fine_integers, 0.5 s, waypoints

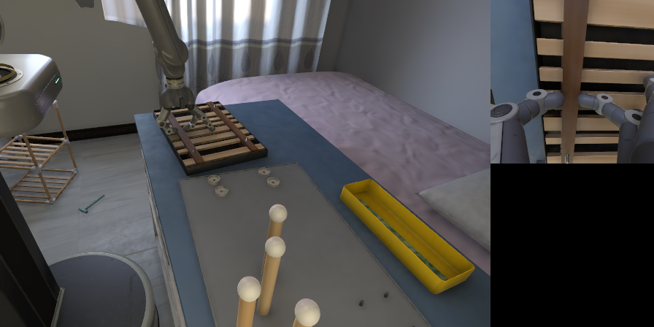R 457 306 819, 5 1 -100, 97 22 5, 18, tips 0 -23 159, 30 111 167, 0 18 160, -30 110 168. Base. Camera 406 -676 1366, 25 78 -57, 96 -25 7
45705,30640,81892,19361,24321,544,1807,0,-2344,15857,3034,11091,16747,0,1793,16038,-3034,11001,16789,0,0,0

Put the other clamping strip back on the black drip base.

45702,30636,81852,19354,24325,537,3066,0,-2909,15848,3034,11541,16448,0,2565,16044,-3034,11501,16489,13,2,-1
